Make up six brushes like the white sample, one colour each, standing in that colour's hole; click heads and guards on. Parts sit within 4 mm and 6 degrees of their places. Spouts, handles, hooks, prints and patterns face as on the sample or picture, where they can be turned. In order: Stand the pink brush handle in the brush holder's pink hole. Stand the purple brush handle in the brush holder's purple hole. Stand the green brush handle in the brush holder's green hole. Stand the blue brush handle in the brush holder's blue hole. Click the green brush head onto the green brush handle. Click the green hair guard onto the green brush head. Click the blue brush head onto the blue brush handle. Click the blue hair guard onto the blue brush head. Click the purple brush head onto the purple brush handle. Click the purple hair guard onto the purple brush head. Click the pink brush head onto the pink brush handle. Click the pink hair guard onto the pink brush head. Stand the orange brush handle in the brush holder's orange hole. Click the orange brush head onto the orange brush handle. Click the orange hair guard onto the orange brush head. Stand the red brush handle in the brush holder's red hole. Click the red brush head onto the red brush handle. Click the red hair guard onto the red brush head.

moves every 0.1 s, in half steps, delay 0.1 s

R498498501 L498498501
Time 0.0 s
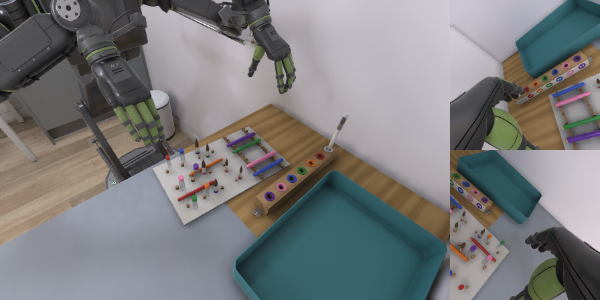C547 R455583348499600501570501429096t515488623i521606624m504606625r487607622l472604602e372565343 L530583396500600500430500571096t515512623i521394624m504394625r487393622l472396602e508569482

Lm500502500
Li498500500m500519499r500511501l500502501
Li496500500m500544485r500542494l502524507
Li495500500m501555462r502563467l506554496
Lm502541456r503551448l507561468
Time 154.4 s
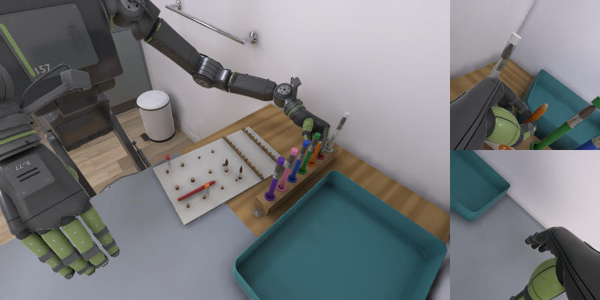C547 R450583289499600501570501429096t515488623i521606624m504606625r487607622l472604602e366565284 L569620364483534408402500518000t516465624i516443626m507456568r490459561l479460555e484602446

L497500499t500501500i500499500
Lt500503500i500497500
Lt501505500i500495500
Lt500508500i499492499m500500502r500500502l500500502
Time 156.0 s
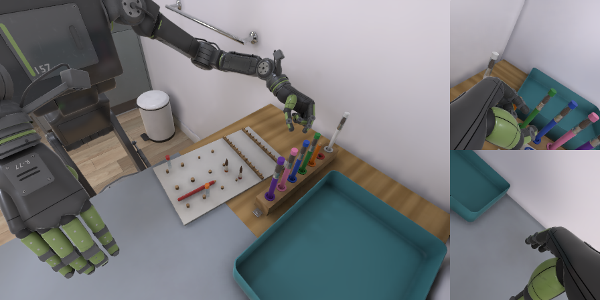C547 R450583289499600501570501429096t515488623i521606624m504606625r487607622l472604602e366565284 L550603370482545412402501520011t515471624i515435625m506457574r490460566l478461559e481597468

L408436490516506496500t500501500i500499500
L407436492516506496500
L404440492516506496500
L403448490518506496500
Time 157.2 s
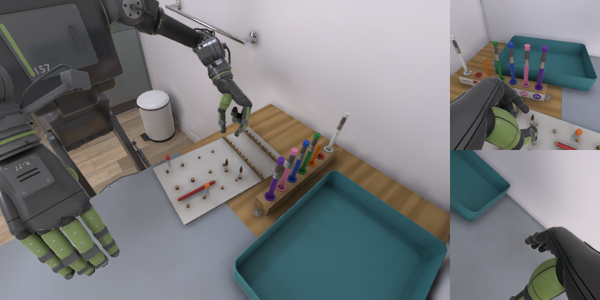C547 R450583289499600501570501429096t515488623i521606624m504606625r487607622l472604602e366565284 L505607367480580444406500533012t515472625i515434625m506457574r490460566l478461559e482589476

L498566501506502499500e485516501
L498542501e490508503
L498524501
L498510501
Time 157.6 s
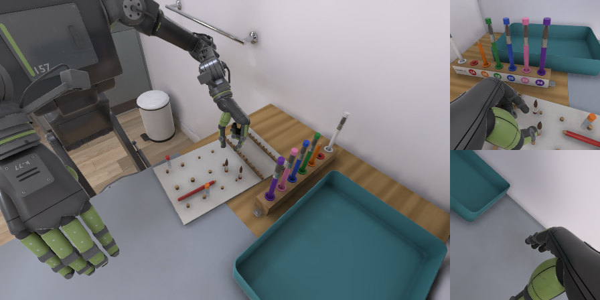C547 R450583289499600501570501429096t515488623i521606624m504606625r487607622l472604602e366565284 L505620367480583447406499534012t515472625i515434625m506457574r490460566l478461559e479593476

hold
hold
hold
L495504494
L493512486
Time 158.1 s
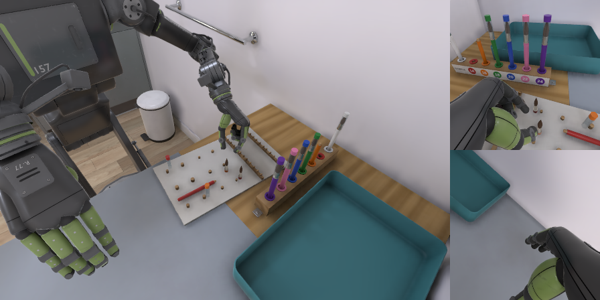C547 R450583289499600501570501429096t515488623i521606624m504606625r487607622l472604602e366565284 L505621367480583447406499534012t515472625i515434625m506457574r490460566l478461559e478594476

L490526480
L489536478
L491542482
L495542489
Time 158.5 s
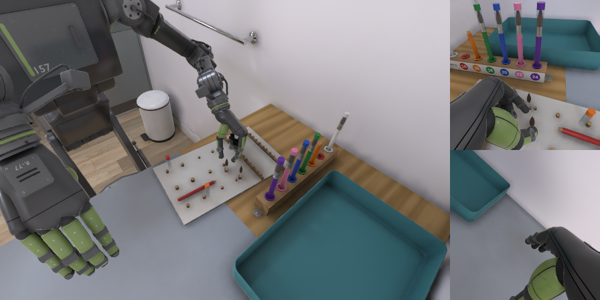C547 R450583289499600501570501429096t515488623i521606624m504606625r487607622l472604602e366565284 L504628363480583447406499534012t515472625i515434625m506457574r490460566l478461559e476599472

L496536497500498500500
L498528501t500499500i500501500
L498518501t500494499i500505499m500500499r500500499
L498510501t500497500i500503500m500499500r499500500
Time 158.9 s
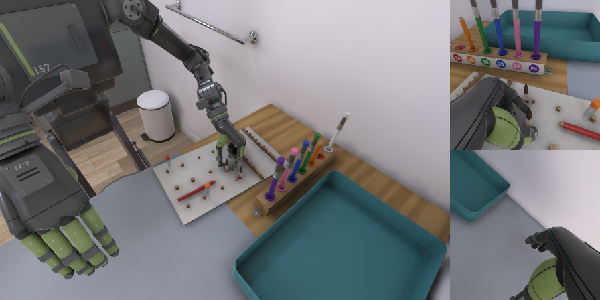C547 R450583289499600501570501429096t515488623i521606624m504606625r487607622l472604602e366565284 L503636362480583447406499533011t515472625i515434625m506457574r490460566l478461559e473603470

Lt500496499i500503499m500500499
Lt500501500i500499500m500500501
Li499500500
hold
Lt500497500i500503500
L498498501498500501500i500504500
L496496502498502501500t500496500
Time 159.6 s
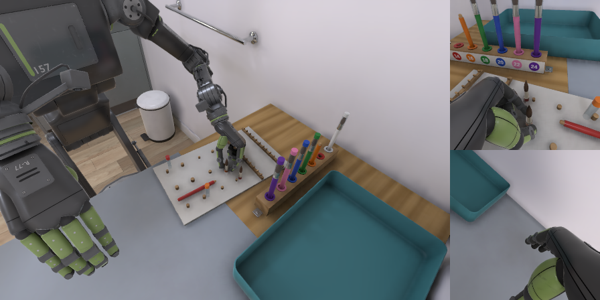C547 R450583289499600501570501429096t515488623i521606624m504606625r487607622l472604602e366565284 L503637362480583447406499533007t515469624i515437625m506457575r490460566l478461559e472603470

L496498502t500497500i500504500
Lt500497500i501504500
L497500499t500497500i501504500
Lt500500499i500501500
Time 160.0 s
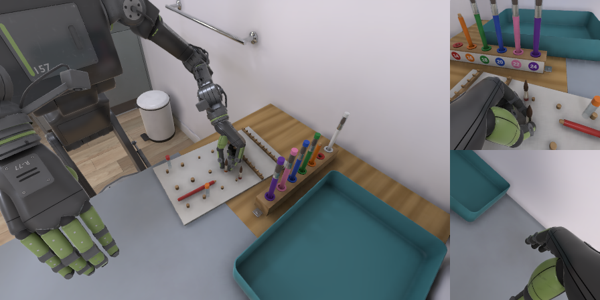C547 R450583289499600501570501429096t515488623i521606624m504606625r487607622l472604602e366565284 L503637362479582447406499534001t515465624i516442625m506457575r490460566l478461559e472603471

Lt500496498i500504498m500500499r500500499
L500498500t501491497i501508497m500500497r501500497l501499498
L500488500t501489497i502510496
L498476501m500500497r500500497l501499497
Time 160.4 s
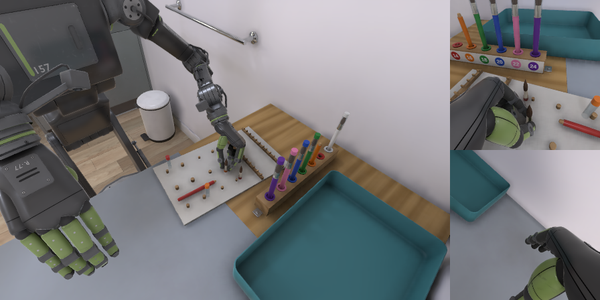C547 R450583289499600501570501429096t515488623i521606624m504606625r487607622l472604602e366565284 L503637362479582447406498534000t515464623i516444625m506457574r490460565l478461559e472603471

L504456503499498498500m500500497r500500497
L516442505499496498500m500500497r500500497l500500498
L540436509500488500500i501509497m500500497r500500497l500500498e531476496
L564440513500480500500
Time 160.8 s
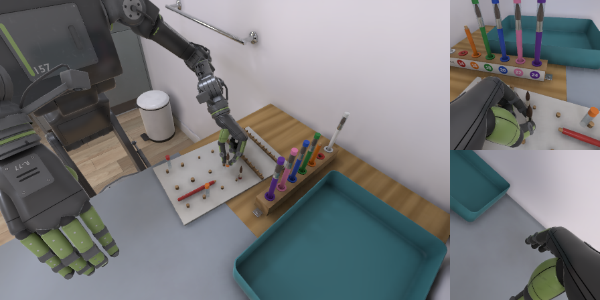C547 R450583289499600501570501429096t515488623i521606624m504606625r487607622l472604602e366565284 L505628362481582446405499533000t515463624i517444625m506456570r490460561l479460556e475601471

L577444516500476500500m500500497r500499497l500499498
L582446517500476500500
L583452519500476500500t501491497m500500497r500499498l500499498
L586454520500476500500
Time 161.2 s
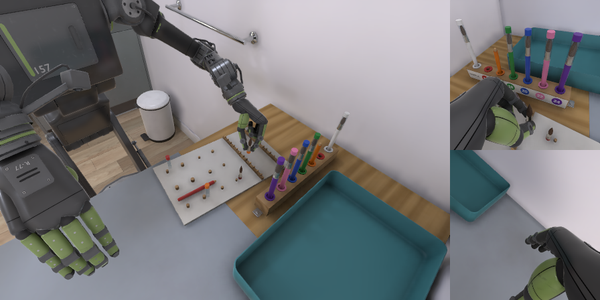C547 R450583289499600501570501429096t515488623i521606624m504606625r487607622l472604602e366565284 L522616365490582444401499517000t515463624i516444625m506456567r490459558l478459553e481596468

L586458516500476500500m500500497r499499499l500499498
L588458515502476499500
L588460510502476499500
L587462504499476498500m500499499r500499499
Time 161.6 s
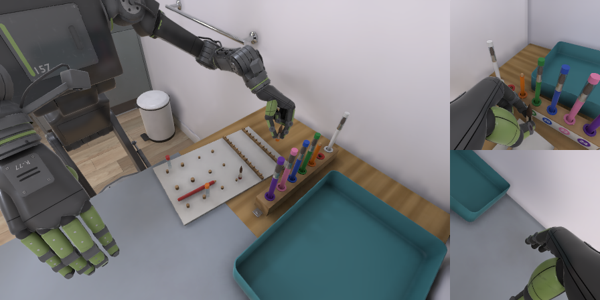C547 R450583289499600501570501429096t515488623i521606624m504606625r487607622l472604602e366565284 L542607369500582443400498498000t515463624i516444625m506456564r490458557l478458551e487593462

L585468496499474498500
L579476488500474500500e528484435
L561490474500480500500
L541504466501488497500
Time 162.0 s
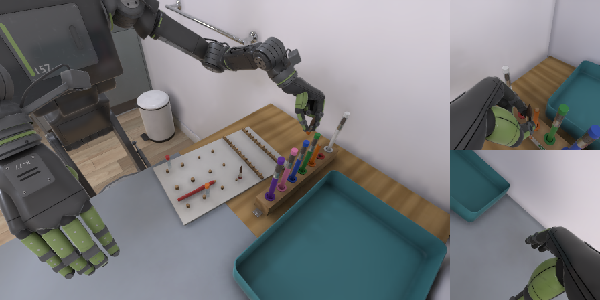C547 R450583289499600501570501429096t515488623i521606624m504606625r487607622l472604602e366565284 L562601368510582444402498480000t515463624i516444625m506455563r490458556l478458551e493590450

L519514475501494497500
L504514489
L497508499
hold
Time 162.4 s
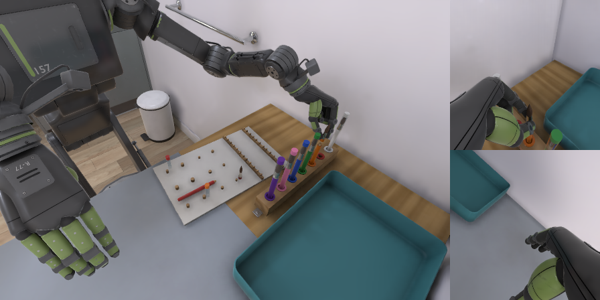C547 R450583289499600501570501429096t515488623i521606624m504606625r487607622l472604602e366565284 L568603363514583445403499474000t515463624i516444625m506455563r490458556l478458551e495590442

hold
hold
hold
hold
L497500499
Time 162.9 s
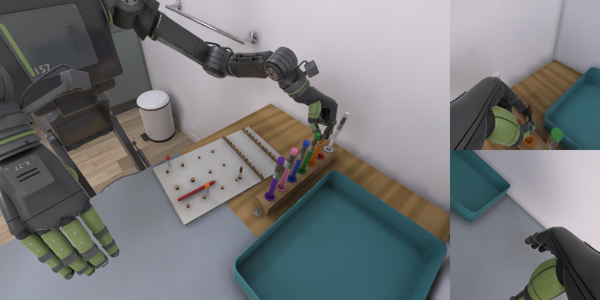C547 R450583289499600501570501429096t515488623i521606624m504606625r487607622l472604602e366565284 L568604363514583445403499474000t515463624i516444625m506455563r490458556l478458551e494590442

L497506499501500497500
L497508499
L497506499
L498506501
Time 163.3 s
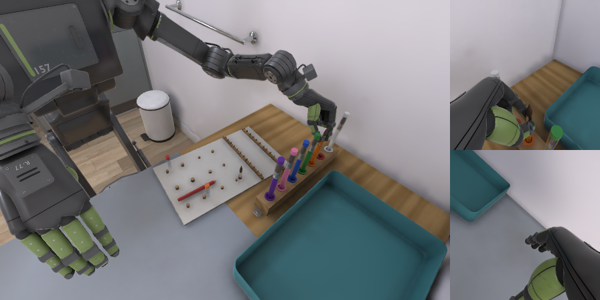C547 R450583289499600501570501429096t515488623i521606624m504606625r487607622l472604602e366565284 L568606362515583446403500474000t515463624i516444625m506455563r490458556l478458551e494591442

L496508502
hold
hold
hold
L498506501t502483494i503518493m500500501r500500501l501501501
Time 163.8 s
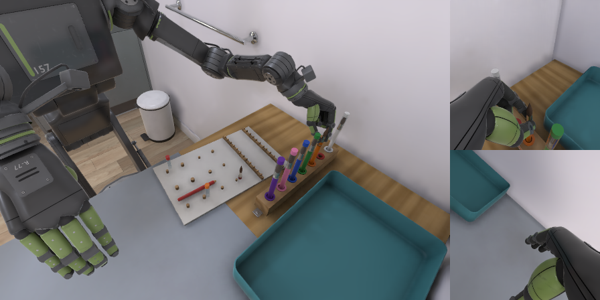C547 R450583289499600501570501429096t515488623i521606624m504606625r487607622l472604602e366565284 L568606363515582445403500474000t516463623i516444625m506455563r490458556l478458551e494591442

L498508501t503472487i505528485
L498514501t504468484i507531482
L497520499i507531482r500499499
L496526502501500502500t503468484i506531482l500499499
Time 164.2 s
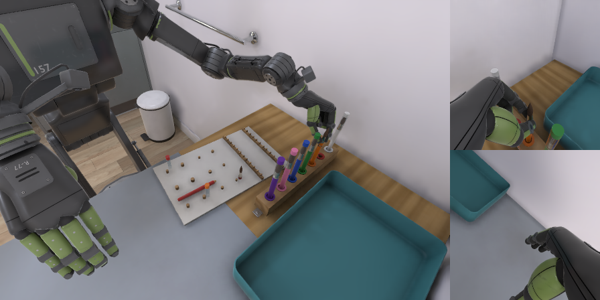C547 R450583289499600501570501429096t515488623i521606624m504606625r487607622l472604602e366565284 L568607362515582445403501474000t517462623i517445625m506455563r490458557l479459552e493592442

L496530502m500500499
L498534501
L497540499
hold
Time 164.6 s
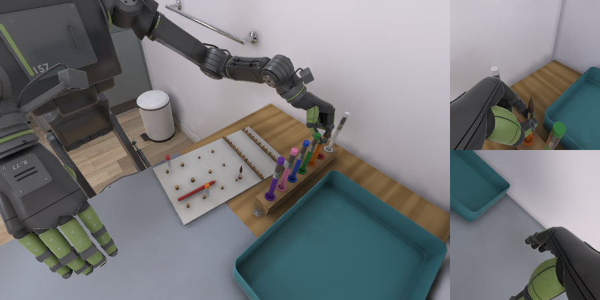C547 R449583289499600501570501429096t515488623i521606624m504606625r487607622l472604602e366565284 L568608363516581444403501474000t521461623i516445625m506455563r490457556l478458551e493592442

hold
hold
L496524500t499483494i503517493
L496516500t500499500i500501500
L497506499t500502500i500498500
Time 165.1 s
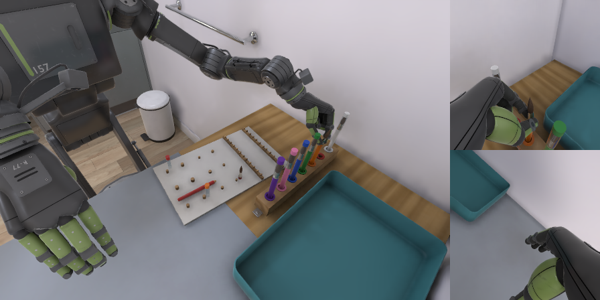C547 R449583289499600501570501429096t515488623i521606624m504606625r487607622l472604602e366565284 L568608363516581444403501474000t522462623i517445625m506455563r490457556l478458551e493593442

L497498499t500504500i499496500
L497496499t497508500i499492500m500500502r500501502l500501501
L495494503t494509500i498490500m500503504r500500504l501503503
L494488510i499493500m500500505r500501504l500501504
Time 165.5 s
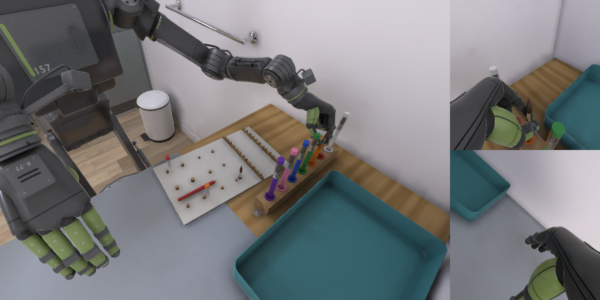C547 R450583289499600501570501429096t515488623i521606624m504606625r487607622l472604602e366565284 L568608362514582445403500474007t521468624i516438625m506455564r490458557l478459551e493592442

L489482519t496503500i499498500m500500504r500503504l500501503
L470482521t498500501m500500507r500502504l500501505e499496530
L448484517500504500500r500501505
L424494500503508501500m500500505l501500504
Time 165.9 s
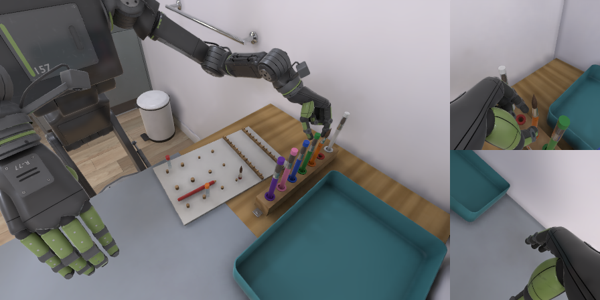C547 R450583289499600501570501429096t515488623i521606624m504606625r487607622l472604602e366565284 L564605366515582445403500474013t516473624i515433625m507457571r490460563l478461557e493592446

L407506483504512500500t499500500
L399514472504514500500r500500501
L399516467504514503500
L398518466504516503500e485520496
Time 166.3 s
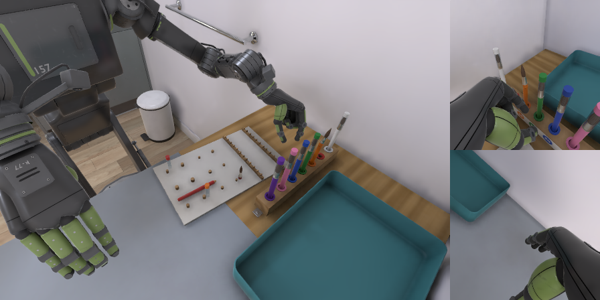C547 R450583289499600501570501429096t515488623i521606624m504606625r487607622l472604602e366565284 L544607362510584446401501483012t515473624i515434625m507457574r490460566l479461559e489595451

L401518466505514502500e487518491
L402518468505514502500
L400518465503514501500
L400520465503514501500
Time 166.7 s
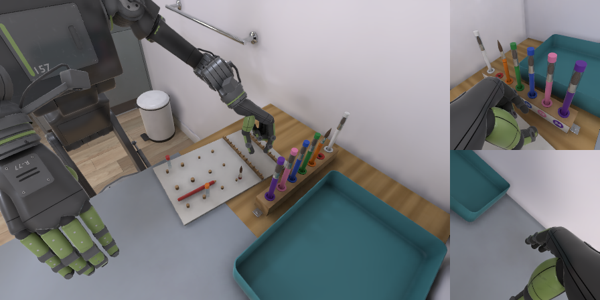C547 R450583289499600501570501429096t515488623i521606624m504606625r487607622l472604602e366565284 L524611356504585448400500492012t515473624i515434625m507457574r490460566l479461560e486600449

L401520466504514500500
L404518469504514500500e483522470
L409520469504514503500e482520469
L424520473504510503500e480520472
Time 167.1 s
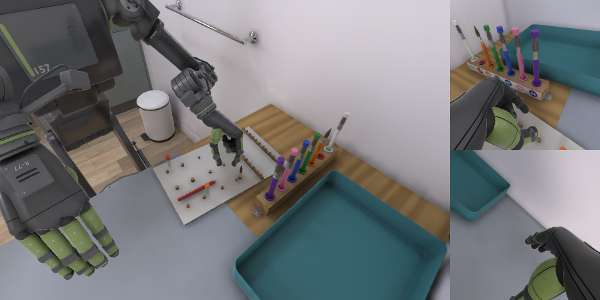C547 R450583289499600501570501429096t515488623i521606624m504606625r487607622l472604602e366565284 L500616348498587451400500504012t515473624i515434625m507457574r490460566l479461560e481606443

L441520480503506501500e480516478
L467518492
L488516499
L498510501
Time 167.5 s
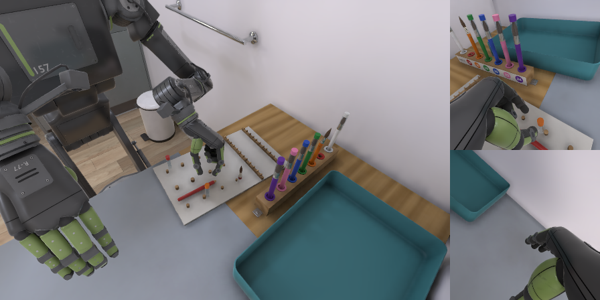C547 R450583288499600501570501429096t515488623i521606624m504606625r487607622l472604602e366565284 L490621344495588452400499508012t515473624i515434625m507457574r490460566l479461560e477610439

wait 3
L499498503
hold
L502500504
hold
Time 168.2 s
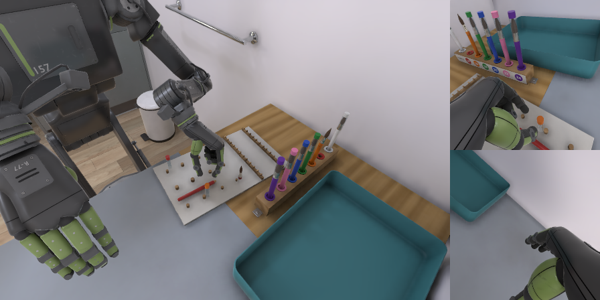C547 R450583289499600501570501429096t515488623i521606624m504606625r487607622l472604602e366565284 L490622344495588452400499508012t515473624i515434625m507457574r490460566l479461560e476610439

hold
hold
L496504493
L496512484
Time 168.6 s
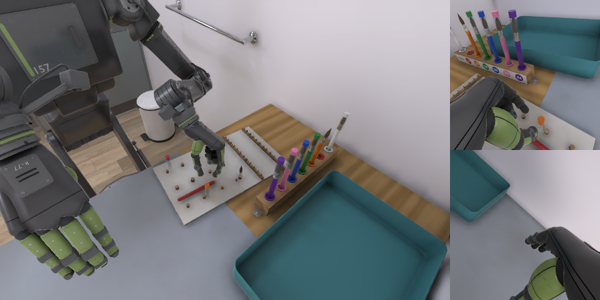C547 R450583289499600501570501429096t515488623i521606624m504606625r487607622l472604602e366565284 L490622344495588452400499508012t515473624i515434625m507457574r490460566l479461560e476610440

L496522478500502500500
L496530478
L497530486
L497528495t500495500i500503500
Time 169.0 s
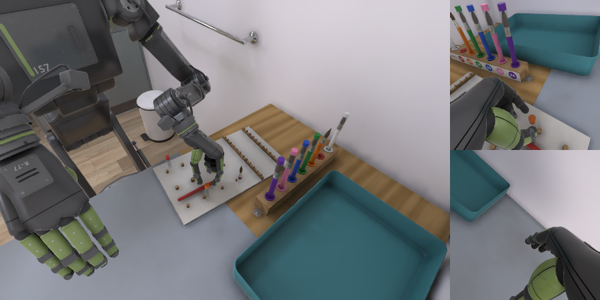C547 R450583288499600501570501429096t515488623i521606624m504606625r487607622l472604602e366565284 L489627340495588453400499509012t515473624i515434625m507457574r490460566l479461560e474611437

L497520499
L498510501t500495500i500504500
Lt500495500i500504500
L499500503t500496500i500504500
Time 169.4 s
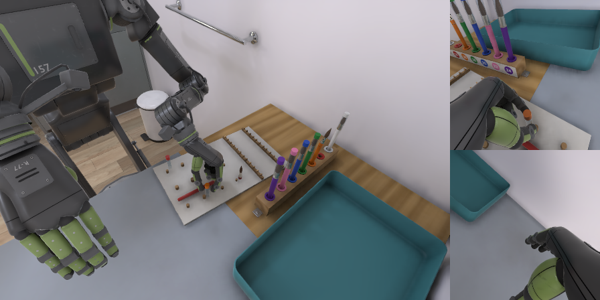C547 R450583289499600501570501429096t515488623i521606624m504606625r487607622l472604602e366565284 L489632339495588452400499509006t515468624i515437625m507457574r490460566l479461560e473613438

Lt500496500i501504500
Lt500495500i501504500
L498496501t500497499i500502499
L498488501t501493497i501506497m500500498r500500498l500500498
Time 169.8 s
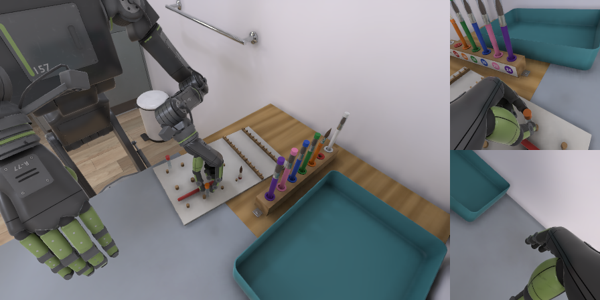C547 R450583289499600501570501429096t515488623i521606624m504606625r487607622l472604602e366565284 L489632339495588452400499509001t515465625i516440626m507457574r490460566l479461560e473613438

L501476502t501489496i501511496m500500497r500500497
L506458504m500500497l501500497
L514444506m500500497r500500497e526482489
L537438515m500500497r500500497l501500498
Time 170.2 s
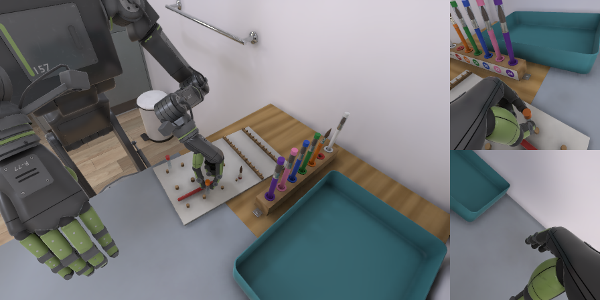C547 R450583288499600501570501429096t515488623i521606624m504606625r487607622l472604602e366565284 L490627339495588452400499509000t515464624i516441625m507456571r490460563l479461557e474612437

L561440524i502509497m500500497r500500497l500500498
L574444528
L579448530m500500497r500500497l500500498
L581452529
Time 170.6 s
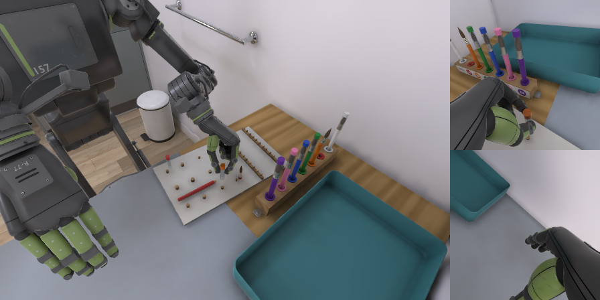C547 R450583289499600501570501429096t515488623i521606624m504606625r487607622l472604602e366565284 L502615343495588452400499509000t515463624i516441625m507456568r490460560l479460555e482605438

L582454531m500500497r500499497l500499498e537460524
L581456529499500498500
L582456531m500499497l500499498
L582458531r499499499
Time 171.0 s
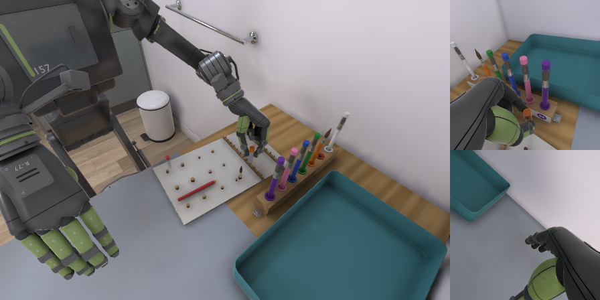C547 R450583289499600501570501429096t515488623i521606624m504606625r487607622l472604602e366565284 L520605349495588452400499509000t515463624i517441625m507456565r491459557l479460552e489597443

L582458531
L582458531
L581458529r500498499l500499500
L581456529
